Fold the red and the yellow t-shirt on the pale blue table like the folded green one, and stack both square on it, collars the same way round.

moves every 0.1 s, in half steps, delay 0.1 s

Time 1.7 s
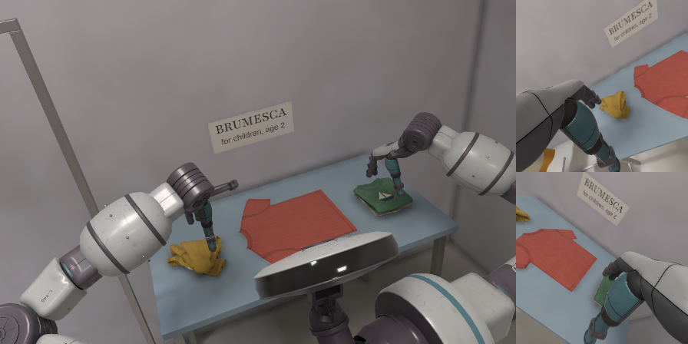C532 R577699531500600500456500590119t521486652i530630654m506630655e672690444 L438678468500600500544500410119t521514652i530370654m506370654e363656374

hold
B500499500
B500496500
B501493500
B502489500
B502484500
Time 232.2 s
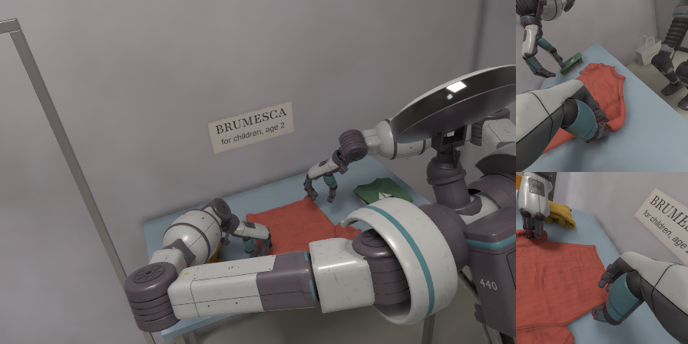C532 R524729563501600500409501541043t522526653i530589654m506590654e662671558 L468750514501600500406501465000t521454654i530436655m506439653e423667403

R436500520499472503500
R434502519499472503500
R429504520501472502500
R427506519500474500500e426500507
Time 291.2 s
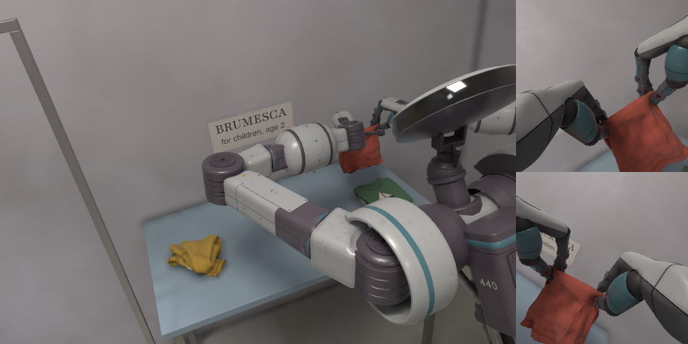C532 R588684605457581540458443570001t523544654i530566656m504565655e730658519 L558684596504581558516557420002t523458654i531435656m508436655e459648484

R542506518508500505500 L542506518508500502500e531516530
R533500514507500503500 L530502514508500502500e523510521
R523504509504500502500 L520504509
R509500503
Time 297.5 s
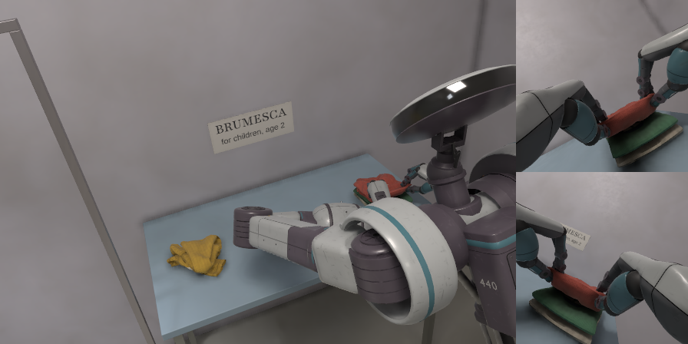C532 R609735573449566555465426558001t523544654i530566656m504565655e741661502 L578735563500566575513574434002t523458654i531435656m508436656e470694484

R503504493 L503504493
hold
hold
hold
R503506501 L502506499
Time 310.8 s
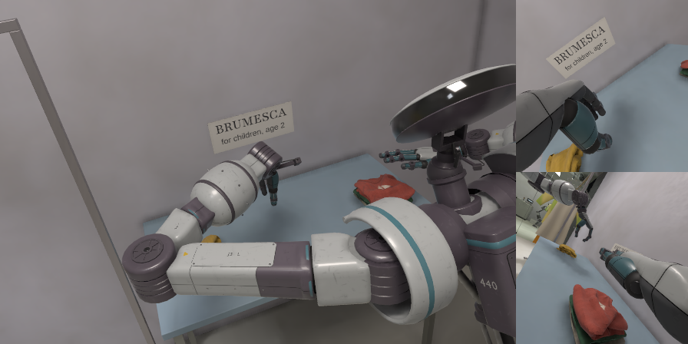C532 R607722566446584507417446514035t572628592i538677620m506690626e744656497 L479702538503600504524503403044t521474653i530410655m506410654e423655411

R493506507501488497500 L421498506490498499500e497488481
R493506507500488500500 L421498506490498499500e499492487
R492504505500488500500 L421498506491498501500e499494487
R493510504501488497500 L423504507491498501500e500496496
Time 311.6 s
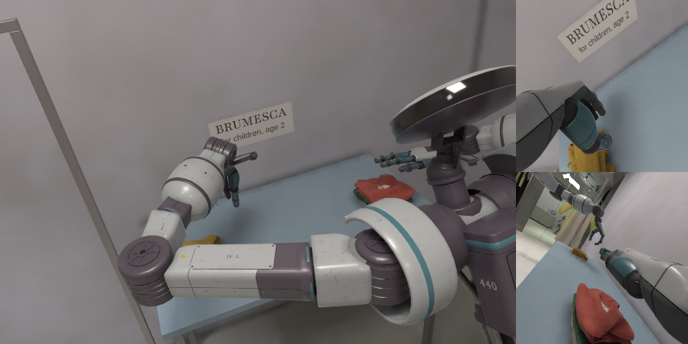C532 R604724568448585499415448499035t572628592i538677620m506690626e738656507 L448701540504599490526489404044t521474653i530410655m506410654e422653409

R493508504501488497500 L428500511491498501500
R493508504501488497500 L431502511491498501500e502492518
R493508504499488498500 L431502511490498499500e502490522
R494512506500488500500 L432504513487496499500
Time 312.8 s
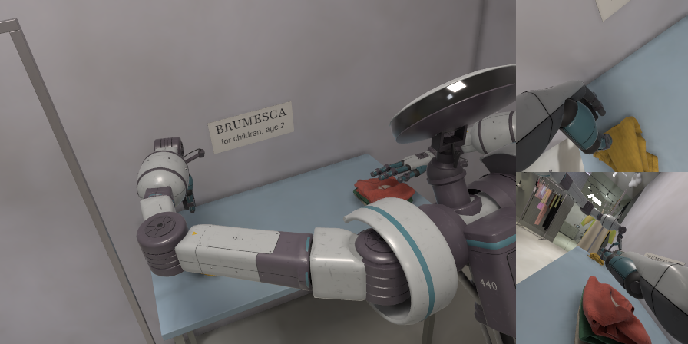C532 R600737570451586486417449477035t572628592i538677620m506690626e726657523 L407714549513592464530461413044t521474653i530410655m506410654e427655434

R495538503500488500500 L440552522486498497500
R497536502500490500500 L444550520486498497500
R495532503500490500500 L451544520489496498500
R497524502500492500500 L465532516491498501500
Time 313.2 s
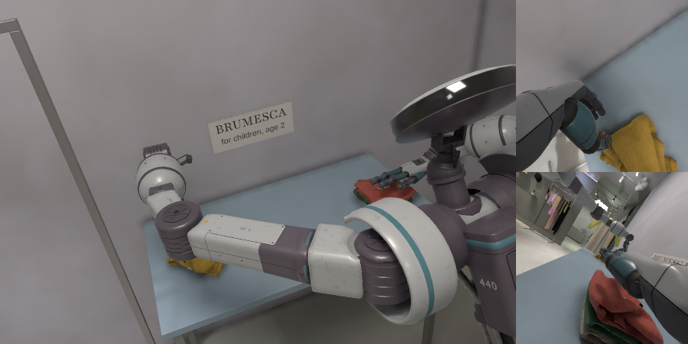C532 R599744570451586482419448471035t572628592i538677620m506690626e721659528 L396723553517588455530452418044t521474653i530410655m506410654e434659450

R498514501 L476520511494500502500
R499506498502498499500 L489510505
hold
R500500500
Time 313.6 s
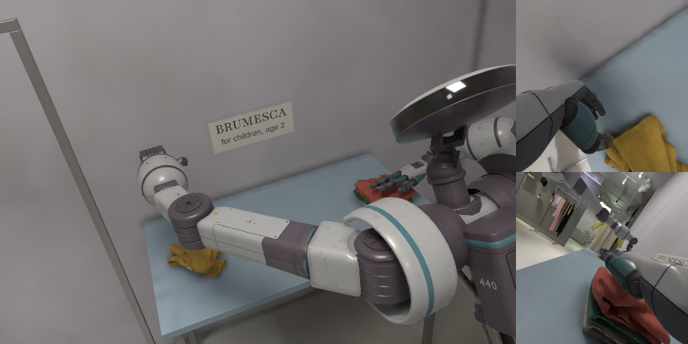C532 R599746570452586482420449469035t572628592i538677620m506690626e720660529 L393726554517586453530450419044t521474653i530410655m506410654e438660456

hold
hold
hold
R501506502
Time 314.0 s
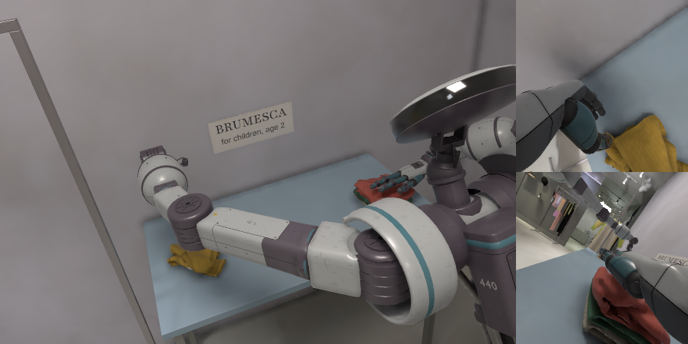C532 R599747570452586482420449469035t572628592i538677620m506690626e720660529 L393726554517587453530450419044t521474653i530410655m506410654e437660456

R501512502
R501522502
R501528502
R502536503
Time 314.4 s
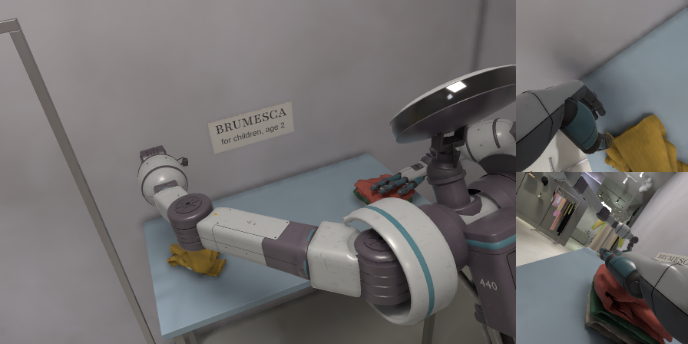C532 R599750570452586482420449469035t572628592i538677620m506690626e718661530 L393726554517587453530450419044t521474653i530410655m506410654e437660456

R502542503
R503540505e486510511
R504536502e486508511
R502524503
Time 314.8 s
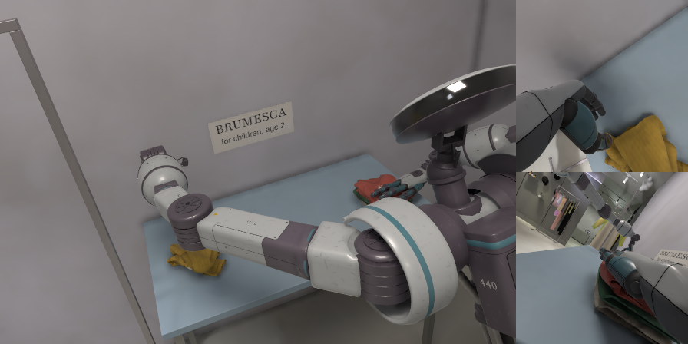C532 R600758571452586482420449469035t572628592i538677620m506690626e716664533 L393726554517587453530450419044t521474653i530410655m506410654e437660456

R500518500
R500508500
hold
hold
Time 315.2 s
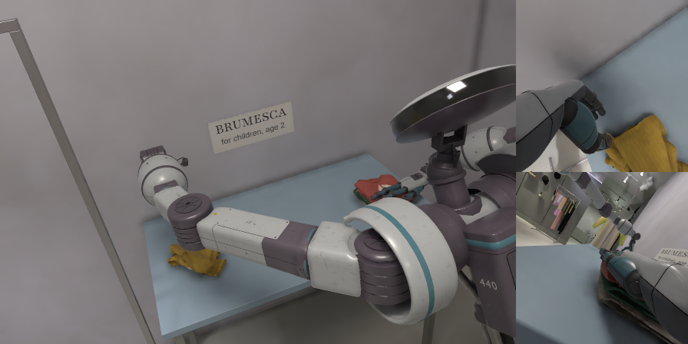C532 R600760571452586482420449469035t572628592i538677619m506690626e715665533 L393726554517587453530450419044t521474653i530410655m506410654e437660456

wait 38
R500508500
R501514502
R500518500
R500518500
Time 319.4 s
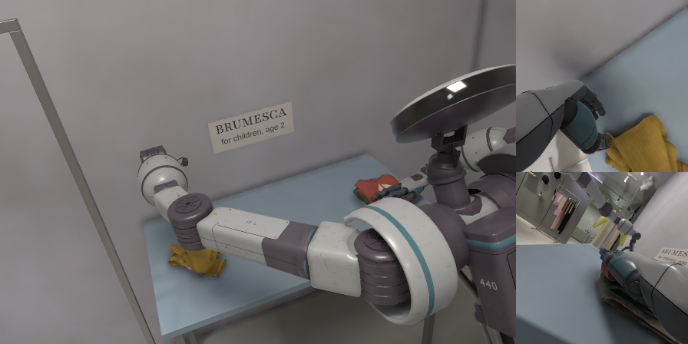C532 R600762571452586482420449469035t572628592i538677619m506690626e714666533 L393726554517587453530450419044t521474653i530410655m506410654e437660456

R500514500t501500500
Ri500500501
hold
hold
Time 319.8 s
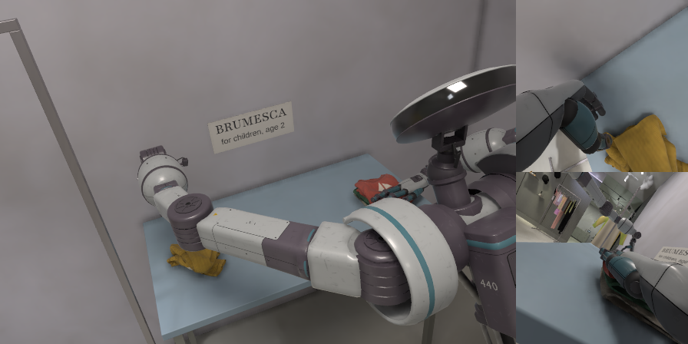C532 R600763571453586482420449469036t573628592i538678618m506690625e714666534 L393726554517587453530450419044t521474653i530410655m506410654e437660456

Rt499501500i500498502m500499501
hold
hold
Rt499500500
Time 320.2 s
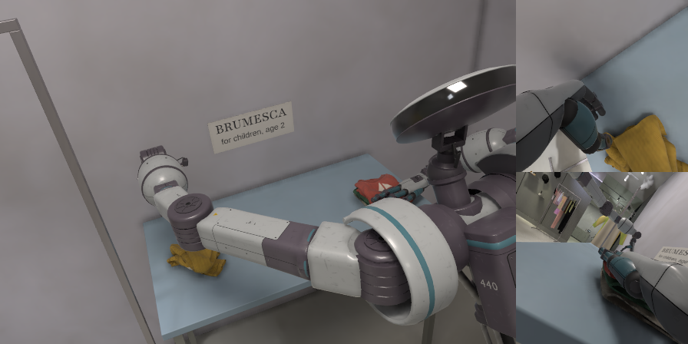C532 R600763571452586482420449469036t574628591i538678619m506690626e714666533 L393726554517587453530450419044t521474653i530410655m506410654e437660456

Rt498501500
Rt498501500i500498502
hold
Rt498501500
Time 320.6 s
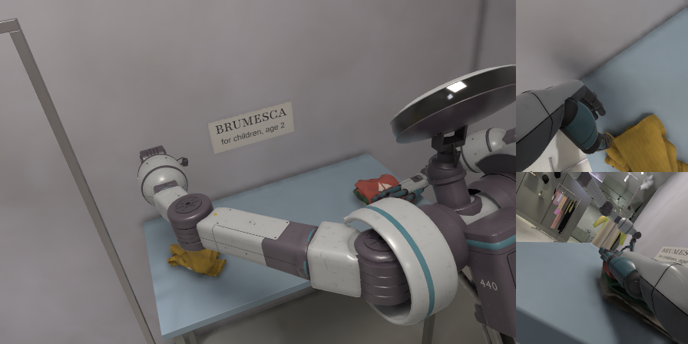C532 R600763571452586482420449469035t574628591i538677619m506690626e714666533 L393726554517587453530450419044t521474653i530410655m506410654e437660456

Rt499500501
hold
Rt499500501
hold
R497502502
R497492502
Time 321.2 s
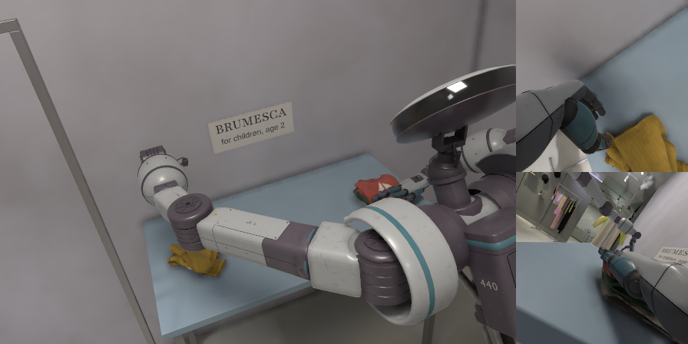C532 R600763571452586482420449469036t575627592i538677619m506690626e714666533 L393726554517587453530450419044t521474653i530410655m506410654e437660456

R496472500t497501500m499499501
R495452496m500500501
R496438493m500501500
R497436492i500501499
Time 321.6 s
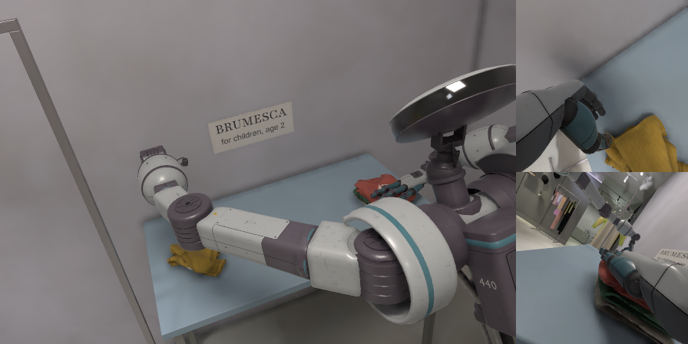C532 R599755571452586482420449469034t572628592i538676621m506690626e717663531 L393726554517587453530450419044t521474653i530410655m506410654e437660456

R498448497
R497464499t501500500
R499484498
R500494500
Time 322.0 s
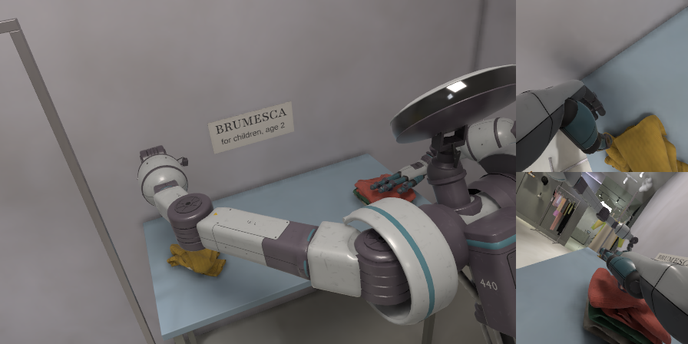C532 R599746570452586482420449469035t573628592i538677620m506690626e720660529 L393726554517587453530450419044t521474653i530410655m506410654e437660456

hold
Rt501500500
Lt500497500i500501500m500501500
R497492499e498488504 L499502498t500496500i500504500m500504500
R493482497499502498500e502486499 L499504498t500492499m500502500e498496501
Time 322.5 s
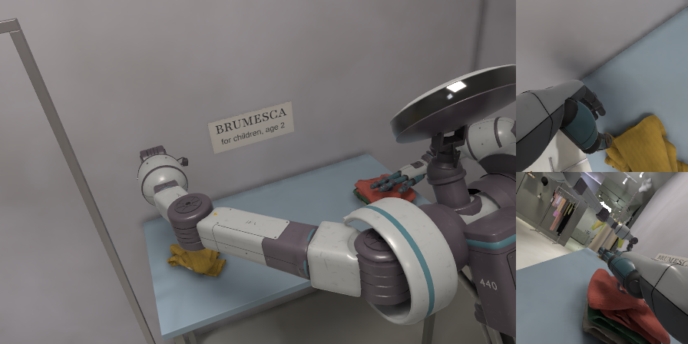C532 R599746570452586482420449469036t576627592i538677620m506690626e720659529 L393726554517587453530450419041t521472653i530411655m506411654e437660456

R484462494501502494500t498501500 L501510497497498499500t500499500i500501500
R476446489503504493500 L502510499496498498500t500499500i500501500m500501500
R468436487503504493500 L502518496496500498500t501491498i500507499m500504499
R461434484502504492500t501500500 L501516497496500498500t500501500i500501500m501500500
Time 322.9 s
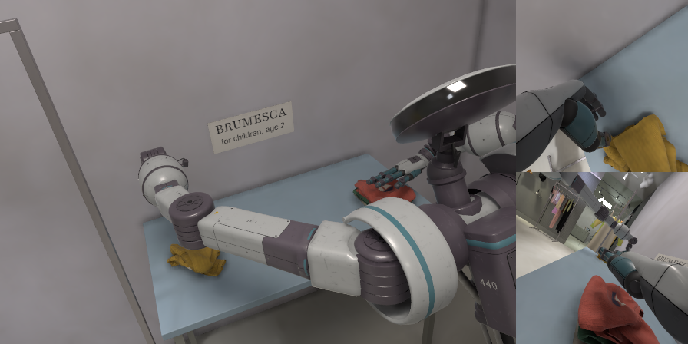C532 R595736568455588484417453470035t574627592i538677620m506690626e721656528 L393728553518585451530448420034t522468653i530415654m506413654e438661457

R456438483503504491500t501500500 L501516497494500499500m500501500
R451448484503506491500 L502516499
R448458486502508492500e484474515 L502514496497500499500
R443464489502508492500t499500500e476466522 L502512496497500499500
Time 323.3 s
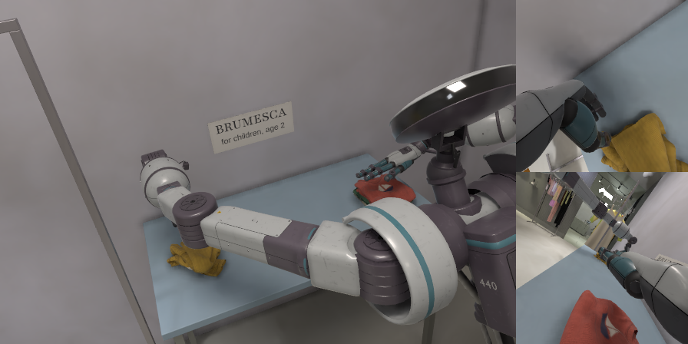C532 R586726565461591487413459473036t575627591i538677620m506690626e720650529 L393732553519584449530446422036t521470653i530414655m506414654e440662459

R435468492502508492500t497501500 L501512497
R430472495502508492500 L501512497497500499500
R424472497502510492500 L501510497497500499500
R419474500503510491500 L503510498
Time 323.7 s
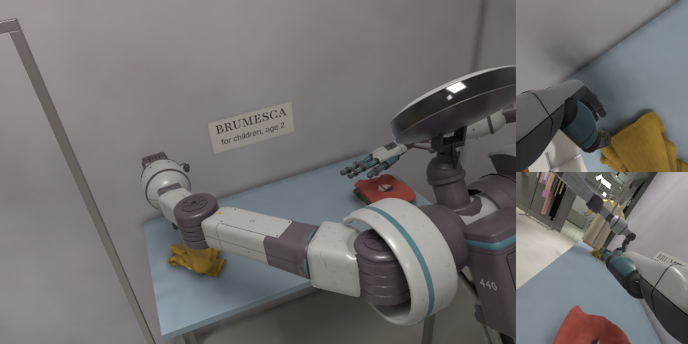C532 R572720564467594491409466478035t573628592i538677620m506690626e712643536 L394734552519583447530444423036t521470653i530414655m506414654e440663460

R416476502503510491500 L501510497497500499500
R414480503503508491500 L501510497
R414482503503508491500 L501512497497500499500
R414486503503508491500 L502510496
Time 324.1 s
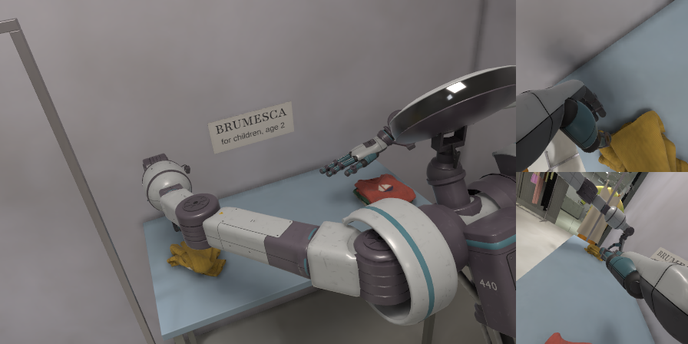C532 R555716565473596494405473483035t572628592i538677620m506690626e695632545 L394736551519582446529443424036t521470653i530414655m506414654e441664461

R415488500502510492500 L502508496497500499500
R415492498502510492500 L502508496
R416494495503510491500 L502508499499500498500
R419498496503510491500 L501510497499500498500
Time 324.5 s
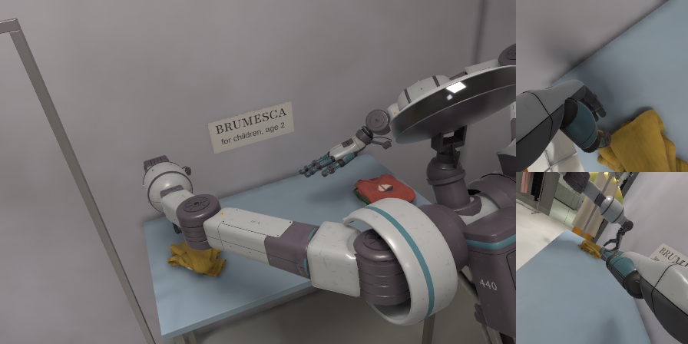C532 R538714564480598497403480490035t572628592i538677620m506690626e674617551 L394737551520581445529441424036t521470653i530414655m506414654e441665461

R419498493502512492500 L501508497
R421500492501512490500 L502508496497500499500
R420498490501512490500 L502506496
R420500490502512492500 L502508496
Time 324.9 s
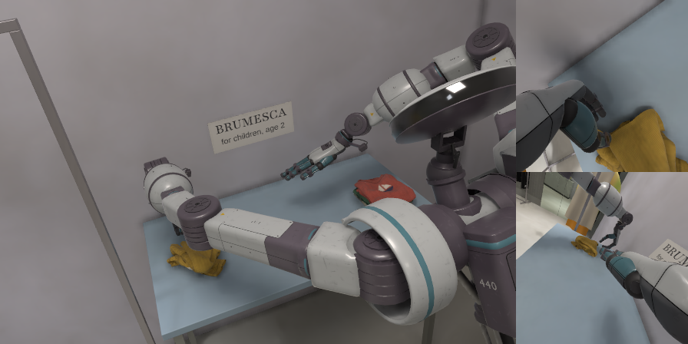C532 R522714563487599498401487498035t572628592i538677620m506690626e649602551 L395739550521580444529440425036t521470653i530414655m506414654e441666462

R421502489502512492500 L501510494497500499500
R420502487501512490500 L502508496
R419502488501512490500 L503508498
R419506488501512490500 L501508497
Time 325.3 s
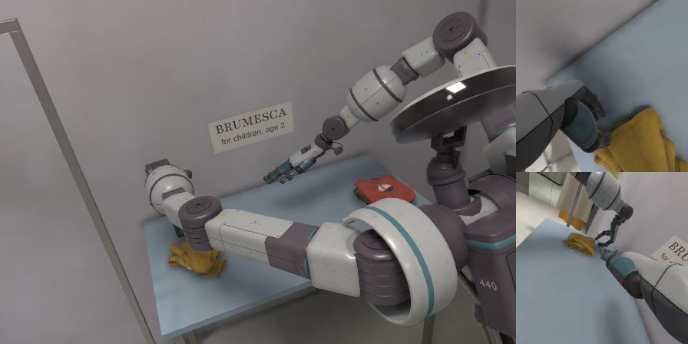C532 R506715561494600499400494507035t572628592i538677620m506690626e623592545 L395741549521580443528439426036t521470653i530414655m506414654e442667462

R425506487502512492500 L502508496499500498500
R433506489502510492500 L502506496
R449506490501508494500
R465504494 L502502499498500501500
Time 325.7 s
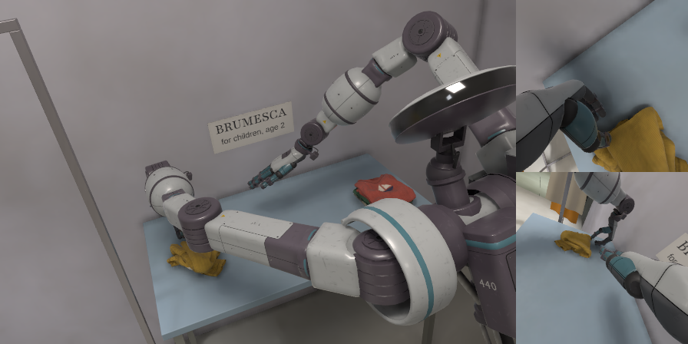C532 R493716558500600499401500514035t572628592i538677620m506690626e603587537 L395742548521579443528439426036t521470653i530414655m506414654e441668461

R483502496502502499500
hold
R500500500 L500500500
hold
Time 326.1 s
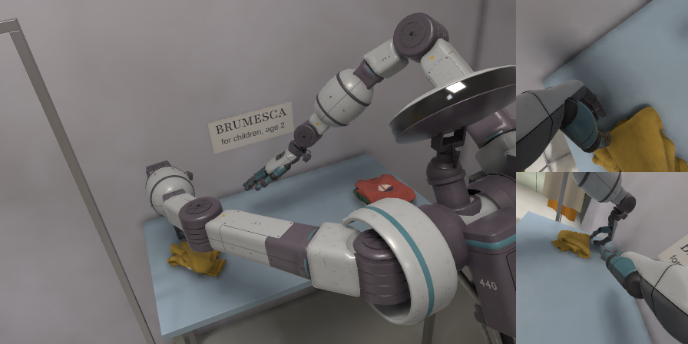C532 R491716558500600500401500515035t572628592i538677620m506690626e599587536 L396742548521579442528438426036t521470653i530414655m506414654e442668462

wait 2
Rt502499501i500499501
Rt519483510i498491510m500497502
Rt527450532i495476523m500480516
Rt508415551i494465527m500462524
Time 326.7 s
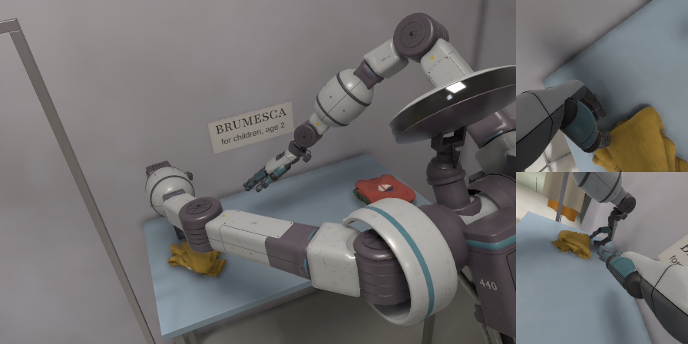C532 R491716558500600500401500515044t589612602i536668630m506684633e599587536 L396742548521579442528438426036t521470653i530414655m506414654e442668462

Rt460392553i494466522m500449522
Rt430406533i497476512
Rt437439510i499489504
Rt469470498i500497501m499492501
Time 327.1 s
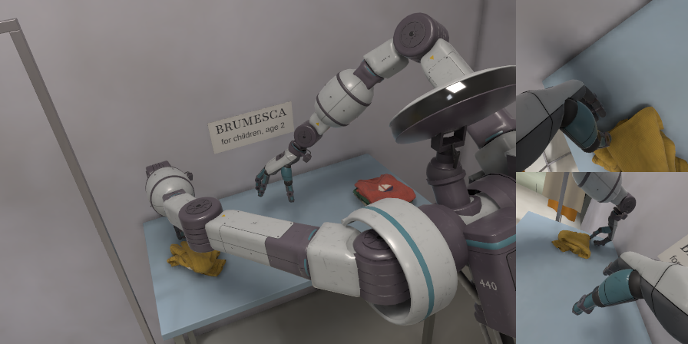C532 R491717558500600500401500515112t536499655i530628654m506634654e599587536 L396742548521579442528438426036t521470653i530414655m506414654e442668462

Rt491487497
Rt493495498m500497500 L504502502
L513504508
L520508513
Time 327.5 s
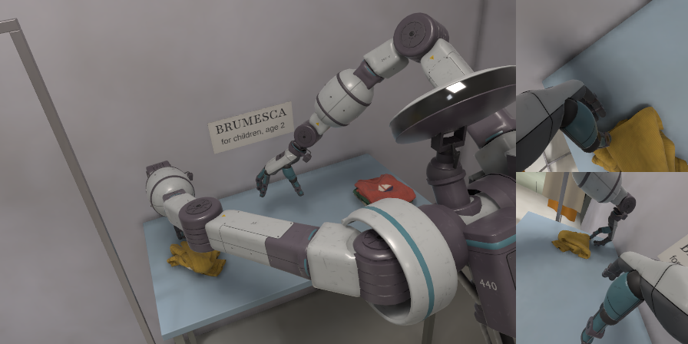C532 R491716558500600500401500515119t523486652i530626655m506630655e599587536 L397743549521579442528438426036t521470653i530414655m506414654e442668462

L524508515e504498509
L525508517
L524506518
L521508515
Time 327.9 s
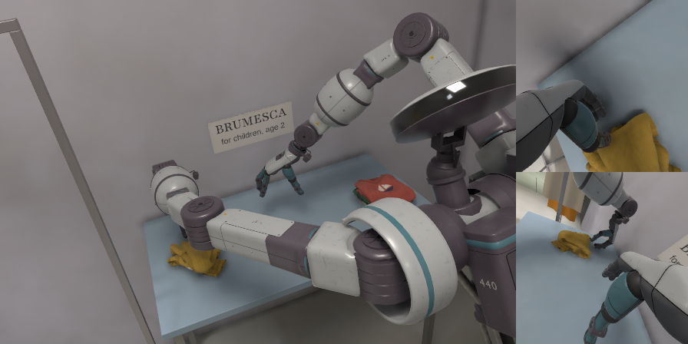C532 R491716558500600500401500515119t521486652i530626655m506630655e599587536 L402744552521579442528438427036t521470653i530414655m506414654e443668463

hold
L504502502
hold
L500500500
Lt500503500i500497500m500496500
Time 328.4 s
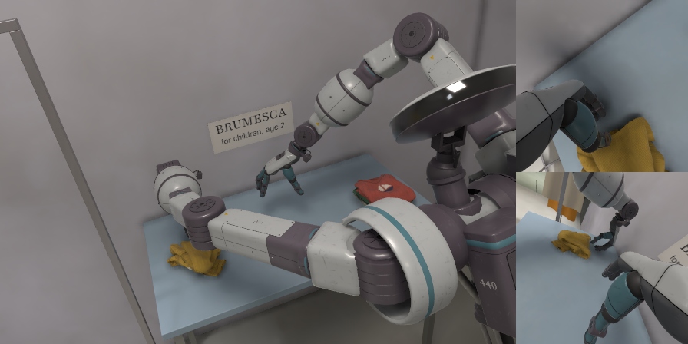C532 R491716558500600500401500515119t521486652i530626655m506630655e599587536 L403745553521579442528438427036t521470653i530414655m506414654e443669464

L499498506506500501500t500504500i500496500
L496498512509500503500m500496500
L494498516515500505500
L495500518519500507500
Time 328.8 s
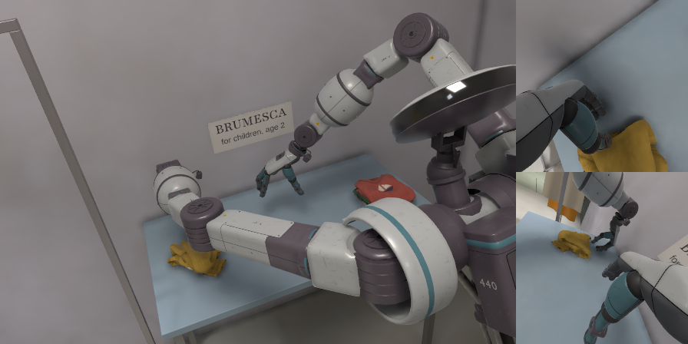C532 R491717558500600500401500515119t521486652i530626655m506630655e599587536 L402745556519582447529443423043t521474653i530410655m506410654e442668462

L493500514523500509500
L495500510524502508500
L497504502527502509500
L501510497527500509500e463502424
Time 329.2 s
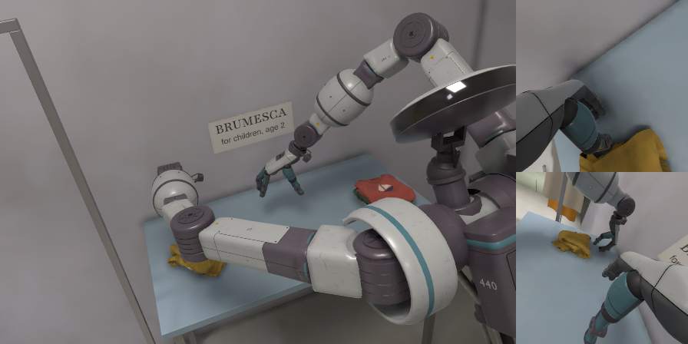C532 R491717558500600500401500515119t521486652i530626655m506630655e599587536 L401745559513591461532459415044t521474653i530410655m506410654e436669450

L503518493527500509500e467506426
L505518490523500506500e473506432
L508512483517500504500
L510504475509500503500
